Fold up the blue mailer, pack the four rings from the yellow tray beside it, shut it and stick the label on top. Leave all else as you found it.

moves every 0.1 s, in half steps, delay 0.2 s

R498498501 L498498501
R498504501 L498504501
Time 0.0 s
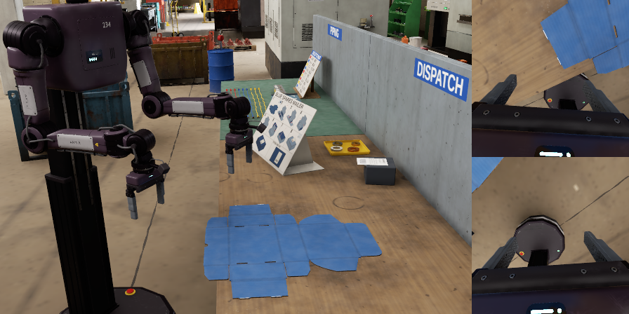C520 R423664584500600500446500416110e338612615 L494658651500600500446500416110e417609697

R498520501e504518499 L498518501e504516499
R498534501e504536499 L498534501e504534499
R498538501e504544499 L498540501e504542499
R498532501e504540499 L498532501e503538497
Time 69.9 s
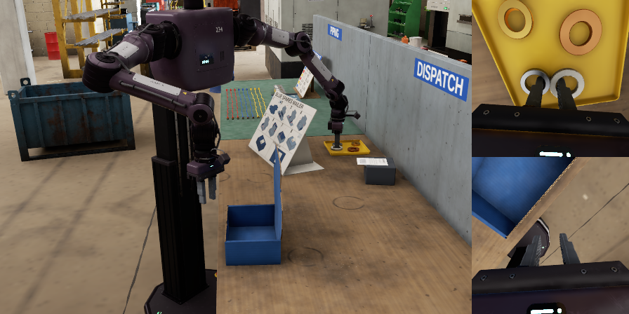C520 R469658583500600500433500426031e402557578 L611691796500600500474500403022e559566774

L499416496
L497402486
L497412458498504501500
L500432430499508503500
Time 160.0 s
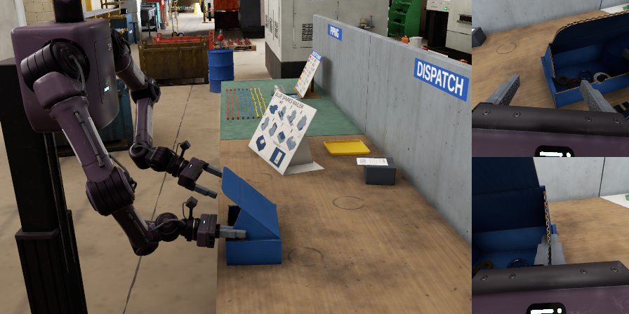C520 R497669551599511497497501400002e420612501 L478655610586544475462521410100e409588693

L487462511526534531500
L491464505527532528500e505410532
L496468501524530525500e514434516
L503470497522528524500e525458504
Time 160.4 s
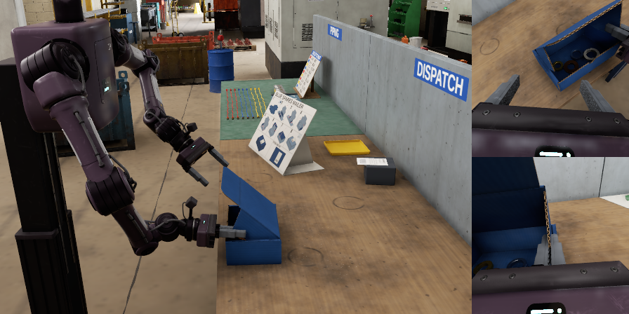C520 R496669551599510497497501400002e419612501 L476648613569564467439527425100e408571702

L507468491522526524500e546476492
L514466486524526523500e573486478
L521462477527528526500e604490459
L529458468530530529500e627494439
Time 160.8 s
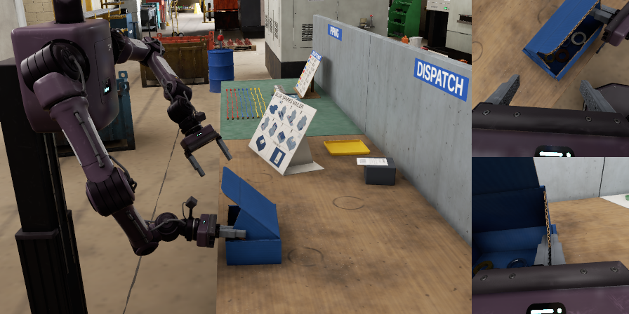C520 R496669551599511497497501400002e420612500 L476641611549580466420525445100e414560704

L534456464530530529500
L534458460531532531500e626472407
L533464450528530530500e619450390
L533474439527526526500e604440378
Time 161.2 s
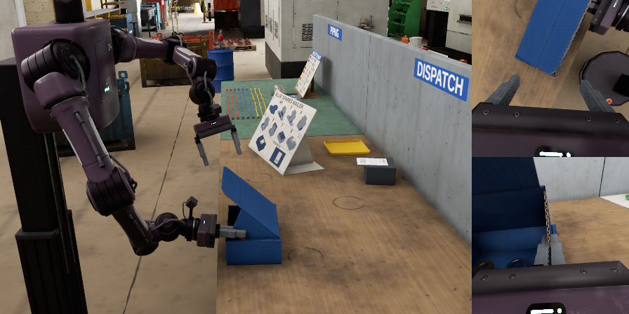C520 R497669551599511497497501400002e420612500 L483631604520595478404514474100e443556687

Re499498509 L534490426520522520500e588438368
L534506413516518515500e568440360
L534516408516516513500e551450349
L535520410513514512500e532460343
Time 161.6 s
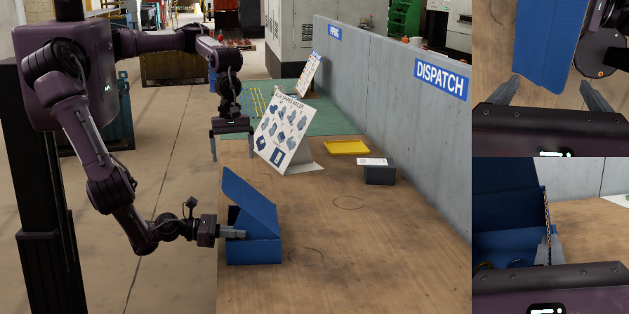C520 R497669551599511497497501400002e419611501 L490629590502600490400501492100e459546667

L526532433509510507500e515488377
L513546461505506502500e505520421
L492550484501502504500e503532463
L476544498e504528492
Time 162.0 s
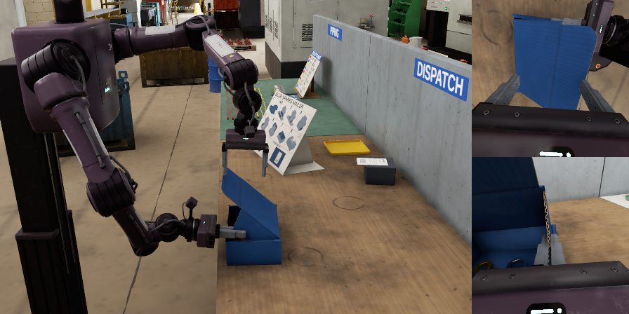C520 R497669550599511497497501400002e420612501 L497636573493600500400493501100e467538635

L474546503499500503500e501532497
L482552504499500503500e502536493
L494554502e500536487
L505550502e499534485
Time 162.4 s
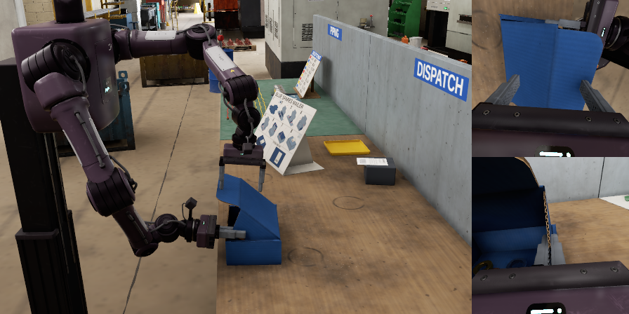C520 R496669551599510497497501400002e419612501 L494646572490599500401490501101e467544631

L516546503e498536482
L527540503500500494500
L535528502500500489500
L537518503499500485500
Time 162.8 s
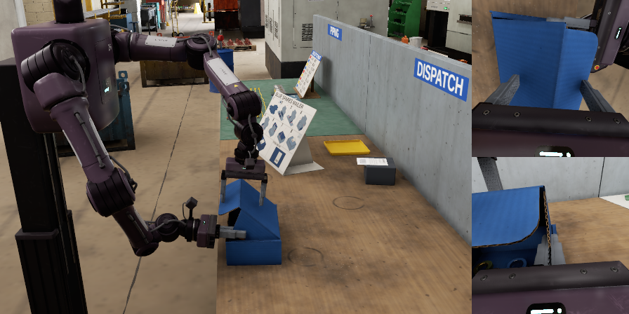C520 R497669550599511497497501400002e420612501 L496657572489599500401489502101e467553626

L537508503499500481500
L535500502499498479500
L526494501499498481500
L516492503499500485500
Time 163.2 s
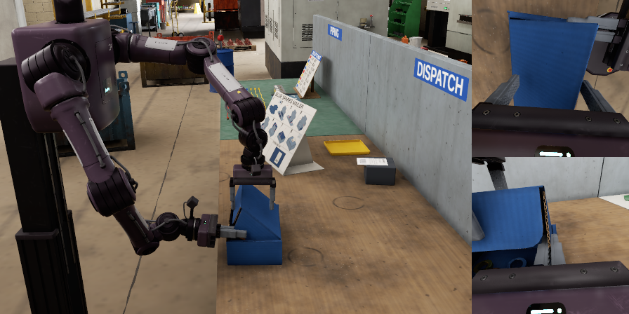C520 R497668550599511496496501400002e420612501 L503660572499600500400499502101e466554625

hold
L503494503
L503494501499498498500
hold
